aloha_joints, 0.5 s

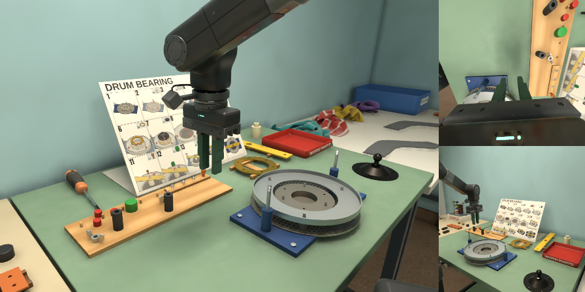R joints 17 31 89 0 60 100, 485 -200 989, -1 0 -100, 89 -45 -1, 24. Torso joints 464. Base. Camera 320 348 1239, 24 -91 -34, -96 -27 2
[0.298, 0.548, 1.555, -0.005, 1.048, 1.745, 0.22, 0.464, 0.000, 0.000, 0.000]

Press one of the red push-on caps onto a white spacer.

[0.181, 0.794, 1.186, -0.002, 1.160, 1.834, 0.22, 0.464, 0.000, 0.000, 0.000]
